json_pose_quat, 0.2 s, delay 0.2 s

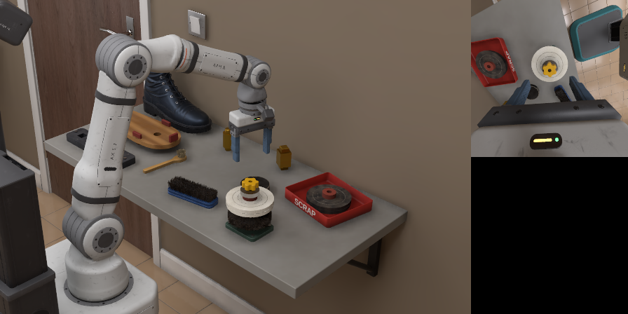R 518 -61 238, 0 -1 -100, -97 26 0, 80. Base. Camera -727 -1241 1169, 62 62 -48, 71 -71 1
{"arm": {"position": [0.518, -0.061, 0.238], "rotation": [0.002, 0.609, -0.793, 0.002], "gripper": 0.080}, "base": [0.000, 0.000, 0.000]}

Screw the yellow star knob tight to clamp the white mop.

{"done": true}
